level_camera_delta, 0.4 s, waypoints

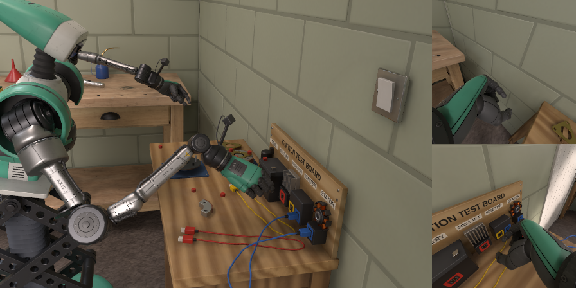R 146 501 986, 51 73 45, 69 -3 -73, 15, tips 15 26 124, 15 68 125, 6 44 74, -10 40 66, -22 39 60. L -112 456 1670, 67 71 -22, -31 -1 -95, 15, tips 14 -26 124, 15 -68 125, 7 -43 74, -10 -41 66, -22 -39 60. Base. Camera 598, 1 36 93, 100 -3 0

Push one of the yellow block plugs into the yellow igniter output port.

R472506556492440507499t500500500i500500500m500500500r500500500l500499500 L500500500500500500501t499500500i500500500m500500500r500500500l500500500 B500500500
